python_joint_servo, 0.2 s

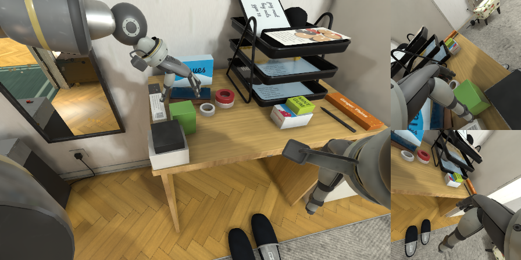R joints 124 33 -76 140 -124 109 -83, 577 -44 896, 0 0 -100, 100 0 0, 81, tips 13 -10 103, 18 89 104, 3 90 105, -11 90 102, -24 88 86. L joints 0 107 36 113 106 -44 -11, 671 301 875, -2 2 -100, -76 65 3, 81, tips 13 10 103, 18 -89 104, 3 -89 105, -10 -90 102, -24 -88 86. Torso joints 77. Camera 354 44 1155, 59 38 -71, 55 -84 0
right.servo_j([2.169, 0.582, -1.327, 2.450, -2.166, 1.898, -1.457])
right.gripper.move(0.081)
right.move_thumb(0.013, -0.010, 0.103)
right.move_index(0.018, 0.089, 0.104)
right.move_middle(0.003, 0.090, 0.105)
right.move_ring(-0.011, 0.090, 0.102)
right.move_little(-0.024, 0.088, 0.086)
left.servo_j([0.000, 1.867, 0.624, 1.968, 1.849, -0.763, -0.201])
left.gripper.move(0.081)
left.move_thumb(0.013, 0.010, 0.103)
left.move_index(0.018, -0.089, 0.104)
left.move_middle(0.003, -0.089, 0.105)
left.move_ring(-0.010, -0.090, 0.102)
left.move_little(-0.024, -0.088, 0.086)
torso.move(0.077)

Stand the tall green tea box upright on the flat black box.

right.servo_j([2.170, 0.583, -1.326, 2.450, -2.165, 1.898, -1.457])
left.servo_j([-0.035, 1.887, 0.623, 1.942, 1.858, -0.728, -0.221])
left.move_thumb(0.012, 0.010, 0.104)
left.move_index(0.018, -0.089, 0.105)
left.move_middle(0.003, -0.090, 0.105)
